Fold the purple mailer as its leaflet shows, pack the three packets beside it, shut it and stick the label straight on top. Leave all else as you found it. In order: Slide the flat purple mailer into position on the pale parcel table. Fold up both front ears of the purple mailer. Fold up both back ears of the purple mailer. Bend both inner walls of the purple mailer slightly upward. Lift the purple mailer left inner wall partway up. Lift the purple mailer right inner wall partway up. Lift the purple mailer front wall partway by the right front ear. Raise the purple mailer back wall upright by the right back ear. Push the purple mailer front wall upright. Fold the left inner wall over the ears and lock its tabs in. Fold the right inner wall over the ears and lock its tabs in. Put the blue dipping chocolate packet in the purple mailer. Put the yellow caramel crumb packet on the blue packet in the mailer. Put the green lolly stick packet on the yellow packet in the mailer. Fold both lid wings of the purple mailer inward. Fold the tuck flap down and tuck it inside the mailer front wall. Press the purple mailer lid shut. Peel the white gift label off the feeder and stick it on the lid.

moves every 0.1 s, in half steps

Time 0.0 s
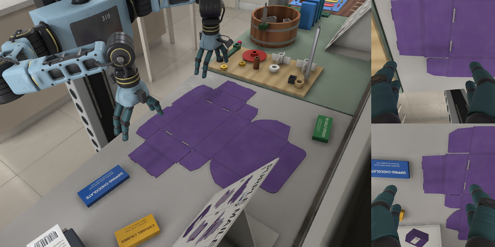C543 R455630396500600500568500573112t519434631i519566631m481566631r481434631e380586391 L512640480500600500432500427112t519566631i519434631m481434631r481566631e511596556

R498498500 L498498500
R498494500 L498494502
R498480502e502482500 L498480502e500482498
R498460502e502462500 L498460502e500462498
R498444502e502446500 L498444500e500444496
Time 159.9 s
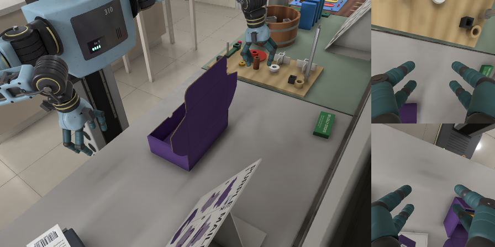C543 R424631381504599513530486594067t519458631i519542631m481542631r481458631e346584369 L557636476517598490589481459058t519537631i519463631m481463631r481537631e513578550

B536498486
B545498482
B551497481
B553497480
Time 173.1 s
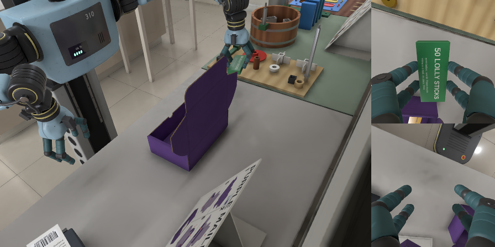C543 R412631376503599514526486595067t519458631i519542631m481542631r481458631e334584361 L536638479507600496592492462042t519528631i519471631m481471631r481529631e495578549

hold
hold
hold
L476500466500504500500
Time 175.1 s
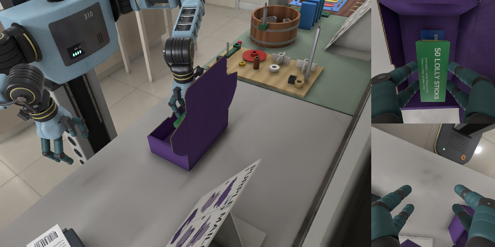C543 R411631376504599514526486595067t519458631i519542631m481542631r481458631e334584361 L490644415504600498581495442042t519528631i519471631m481471631r481529631e495578493

hold
L500498502
hold
L502514502500500502500
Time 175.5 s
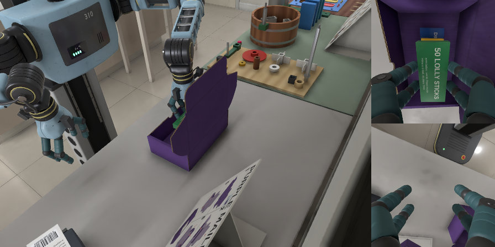C543 R412631376504599514526486595067t519458631i519542631m481542631r481458631e334584361 L490644415504600497581495442042t519528631i519471631m481471631r481529631e495578492

L502542502502500504500
L504564502504500506500
L504572502504500506500
L504564502504500506500
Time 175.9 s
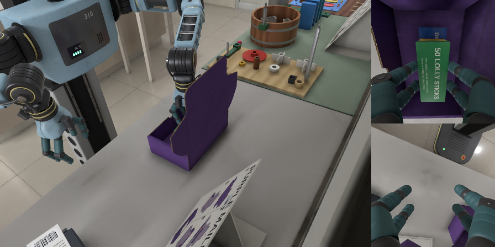C543 R412631376504599514526486595067t519458631i519542631m481542631r481458631e334584361 L490651415502600499581498442042t519528631i519471631m481471631r481529631e495582490

L500550502
L500536504
L498526504
L500516504
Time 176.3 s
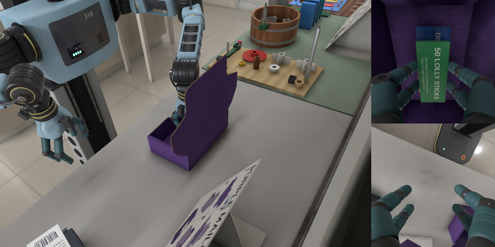C543 R412631376504599514526486595067t519458631i519542631m481542631r481458631e334584362 L491659415500600500581500442042t519528631i519471631m481471631r481529631e494586489

L500512504
hold
hold
L502500502500500500500
hold
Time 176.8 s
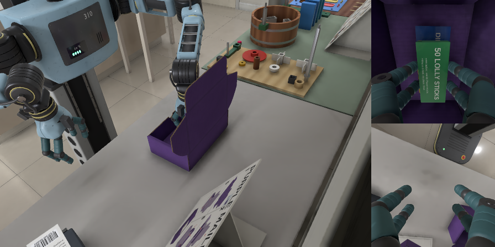C543 R411631376504599514526486595067t519458631i519542631m481542631r481458631e334584361 L491659415500600500581500442041t519528631i519471631m481471631r481529631e494586489

hold
hold
hold
L500498502
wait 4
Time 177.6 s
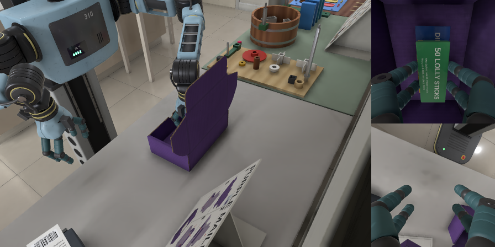C543 R412631376504599514526486595067t519458631i519542631m481542631r481458631e334584361 L491659414500600500581500442041t519529631i519471631m481471631r481529631e494586489

R536484502494480498500t500511500i500489500m500489500r500511500 L498506504t500494499i500509499m500508499r500492499
R576470501488460496500t500513500i500488500m500488500r500512500 L498510504t500499500i500501500m500501500r500499500
R618458499482442494500t500512500i500488500m500488500r500512500 Lt500502500i500498500m500498500r500502500
R640450499480436492500t500510500i500488500m500489500r500512500 L500506504t500504500i500496500m500496500r500504500
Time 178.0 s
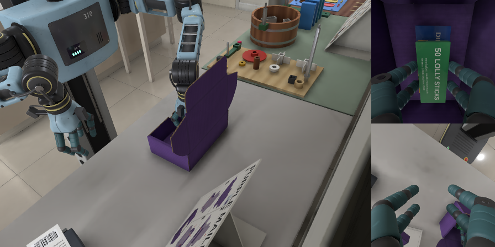C543 R420628375503599510510490599045t519470631i519531631m481531631r481468631e344584357 L490659414500600500581500442044t519530631i519469631m481470631r481531631e494586489

R650446501478434492500t500507499i500488498m500488498r500512498 L500490504t500508500i500492500m500492500r500508500
R650446503478434490500t500503500i500496500m500496500r500504500e654474493 L500464504t500508500i500492500m500492500r500508500
R638448503478434490500t500507498i500489497m500489497r500511497 L498428504t500505500i500495500m500495500r500505500
R620454503480436490500t500517495i500476491m500476491r500524491 L498408504
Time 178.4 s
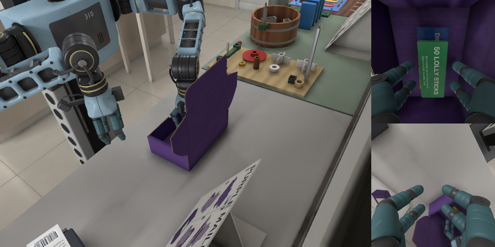C543 R446619375505600499470502595023t519480630i519519630m481519629r481481630e369580355 L491654415500600500581500442060t519538631i519462631m481462631r481538631e495584490

R582468503484454492500t500503500i500493499m500494499r500507499 L498422504
R546482502t500494503i500509503m500509503r500491503
Rt500490503 L498482502
R504498500498496498500
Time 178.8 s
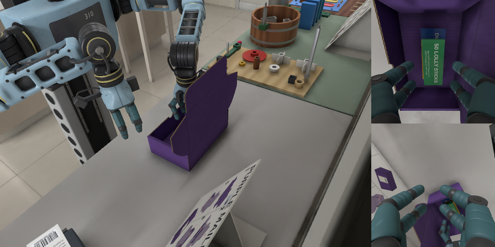C543 R454616375508600495456508589024t519479631i519519630m481519630r481481630e378578356 L491646415500600500581500442060t519538631i519462631m481462631r481538631e495580491

R500498502
hold
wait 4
R500498504
hold
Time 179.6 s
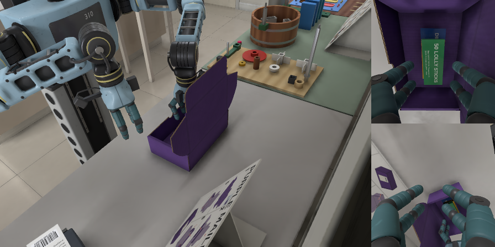C543 R455616375509599495455508589030t519477631i519523631m481523631r481477631e378578356 L491646415500600500581500442060t519538631i519462631m481462631r481538631e495580491

hold
hold
hold
R532498502494484498500 L518474526498500496500t500488500i500512500m500512500r500488500
R568496499490466496500 L538450552496498492500
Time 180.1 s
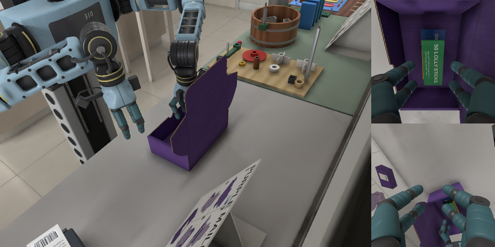C543 R456616375509599495454509588030t519477631i519523631m481523631r481477631e379578356 L491646415500600500581500442056t519536631i519464631m481464631r481536631e495580491

R604494499484452494500 L559422580494498490500t500488500i500512500m500512500r500488500
R622492501482446494500 L571410595492498490500t500496499i500506499m500506499r500494499
R622492501482446494500 L577402603492498490500t500487496i500520494m500520494r500480494
R610492499482448492500 L577400603492496490500t500496499i500507499m500506499r500493499
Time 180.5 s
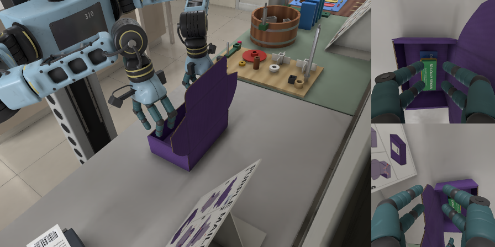C543 R475615374514598489430517569030t519477631i519523631m481523631r481477631e393577361 L503631430507600495582492443021t519519629i519482629m481482629r481518629e499573507

R576494499486462494500 L573406593494496490500t500487497i500519494m500519494r500481494
L565414579494496490500t500505503i500493503m500493503r500507503
R514498500496490496500 L558432554494498488500t500506502
L556448524494498488500
